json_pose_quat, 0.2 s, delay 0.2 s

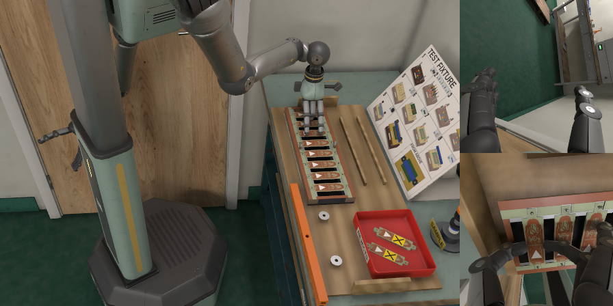R 530 -163 818, -3 -6 -100, -46 -89 7, 22, tips 0 -22 128, 23 96 134, 0 18 131, -23 97 134. L -218 254 655, -87 -17 -47, -50 39 77, 126, tips 0 76 145, 23 -74 147, 0 -74 147, -23 -74 147. Base. Camera -353 -1021 1845, 39 58 -71, 85 -53 3
{"right": {"position": [0.530, -0.163, 0.818], "rotation": [0.032, 0.971, -0.236, -0.008], "gripper": 0.022, "thumb": [0.000, -0.022, 0.128], "index": [0.023, 0.096, 0.134], "middle": [0.000, 0.018, 0.131], "ring": [-0.023, 0.097, 0.134]}, "left": {"position": [-0.218, 0.254, 0.655], "rotation": [0.467, 0.506, -0.692, -0.218], "gripper": 0.126, "thumb": [0.000, 0.076, 0.145], "index": [0.023, -0.074, 0.147], "middle": [0.000, -0.074, 0.147], "ring": [-0.023, -0.074, 0.147]}, "base": [0.000, 0.000, 0.000]}

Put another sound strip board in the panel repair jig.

{"right": {"position": [0.530, -0.162, 0.818], "rotation": [0.016, 0.972, -0.236, -0.007], "gripper": 0.024, "thumb": [0.000, -0.023, 0.128], "index": [0.023, 0.096, 0.133], "middle": [0.000, 0.019, 0.131]}}
